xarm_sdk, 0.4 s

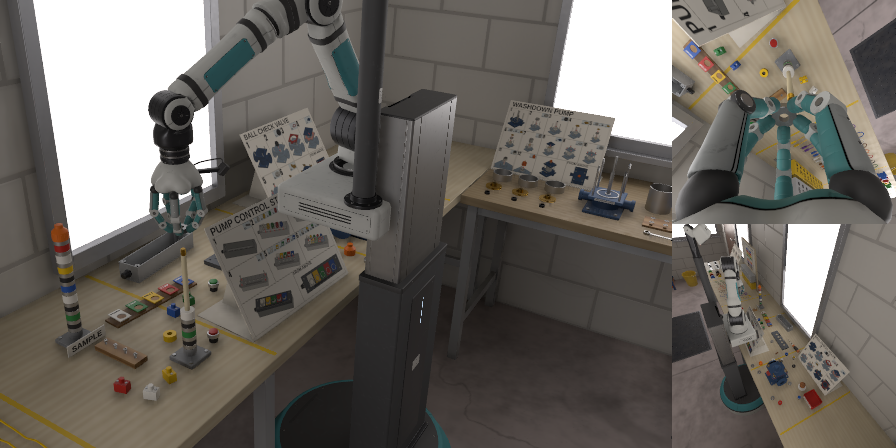R 217 493 1121, 0 -1 -100, 2 100 -1, 25, tips 0 -21 146, 19 -7 146, 12 16 146, -12 16 146, -18 -6 146. Base. Camera -692 1415 1744, 45 -78 -43, -86 -51 4
arm.set_servo_cartesian([217.4, 492.9, 1121.1, -179.3, -0.1, 179.0])
arm.set_gripper_position(134)
arm.move_thumb(0.0, -21.3, 146.1)
arm.move_index(19.5, -7.0, 145.6)
arm.move_middle(11.8, 16.0, 146.2)
arm.move_ring(-12.2, 16.3, 145.9)
arm.move_little(-18.5, -6.2, 146.2)
base.move(0.0, 0.0, 0.0)

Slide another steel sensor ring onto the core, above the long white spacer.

arm.set_servo_cartesian([210.3, 501.5, 1123.2, -179.6, -0.3, 178.9])
arm.set_gripper_position(54)
arm.move_thumb(0.0, -5.7, 137.9)
arm.move_index(0.4, 0.9, 133.6)
arm.move_middle(0.7, -2.9, 133.3)
arm.move_ring(-1.2, -2.4, 133.9)
arm.move_little(3.4, 1.0, 132.2)
base.move(0.0, -0.1, 0.0)
